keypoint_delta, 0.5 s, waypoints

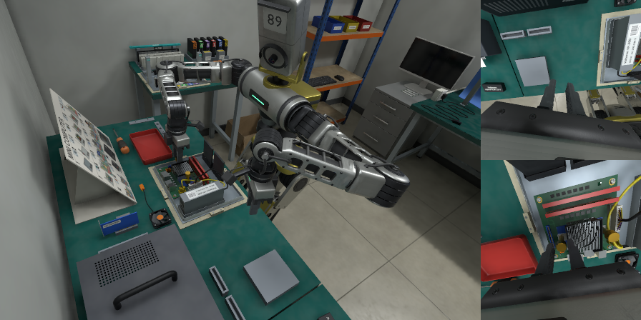R -153 686 792, 0 100 0, 55 0 -84, 25. L 104 558 471, 0 100 0, -21 0 98, 21. Base. Camera 777, 8 64 76, 99 -13 0

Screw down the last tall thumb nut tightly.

R500500500486499485514499514 L500500500 B500500500
